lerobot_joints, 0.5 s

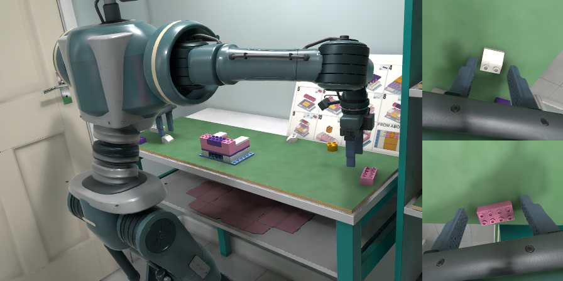R joints 85 77 -103 102 -95 74 -77, 401 -421 76, -1 0 -100, 97 23 -1, 76. L joints 97 68 -124 123 -103 66 -21, 346 292 56, 0 0 -100, -98 -21 0, 44. Torso joints 410. Base. Camera -535 -880 531, 64 68 -35, 69 -71 -12
{"right_j1.pos": 85.2, "right_j2.pos": 77.4, "right_j3.pos": -102.9, "right_j4.pos": 102.5, "right_j5.pos": -95.1, "right_j6.pos": 73.5, "right_j7.pos": -77.4, "right_grip.pos": 69, "left_j1.pos": 97.4, "left_j2.pos": 67.8, "left_j3.pos": -124.0, "left_j4.pos": 123.0, "left_j5.pos": -103.1, "left_j6.pos": 66.0, "left_j7.pos": -21.0, "left_grip.pos": 40, "t1.pos": 409.8, "forward.pos": 0.0, "left.pos": 0.0, "turn_left.pos": 0.0}

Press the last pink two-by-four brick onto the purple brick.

{"right_j1.pos": 82.6, "right_j2.pos": 77.3, "right_j3.pos": -103.3, "right_j4.pos": 95.5, "right_j5.pos": -94.2, "right_j6.pos": 70.2, "right_j7.pos": -85.3, "right_grip.pos": 69, "left_j1.pos": 97.4, "left_j2.pos": 67.8, "left_j3.pos": -124.0, "left_j4.pos": 123.0, "left_j5.pos": -103.1, "left_j6.pos": 66.0, "left_j7.pos": -21.0, "left_grip.pos": 40, "t1.pos": 409.8, "forward.pos": 0.1, "left.pos": -0.1, "turn_left.pos": 0.0}
